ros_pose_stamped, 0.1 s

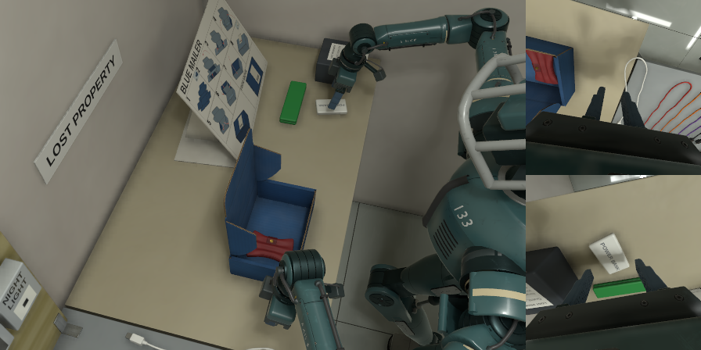R 412 -472 61, 24 2 -97, -6 100 0, 75. L 416 225 138, 21 0 -98, 0 100 0, 30. Base. Camera 332 637 1150, 15 -58 -80, -97 -25 0
right_pose: {position: {x: 0.4122, y: -0.4725, z: 0.0607}, orientation: {x: -0.030, y: 0.992, z: 0.005, w: 0.119}}
right_gripper: {position: 0.0750}
left_pose: {position: {x: 0.4160, y: 0.2251, z: 0.1385}, orientation: {x: -0.001, y: 0.994, z: -0.001, w: 0.106}}
left_gripper: {position: 0.0300}
base: {forward: 0.0000, left: 0.0000, turn_left: 0.000}

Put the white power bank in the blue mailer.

right_pose: {position: {x: 0.4136, y: -0.4742, z: 0.0412}, orientation: {x: -0.037, y: 0.992, z: 0.006, w: 0.119}}
left_pose: {position: {x: 0.4159, y: 0.2247, z: 0.1386}, orientation: {x: -0.001, y: 0.994, z: -0.001, w: 0.106}}
base: {forward: -0.0001, left: 0.0000, turn_left: 0.000}
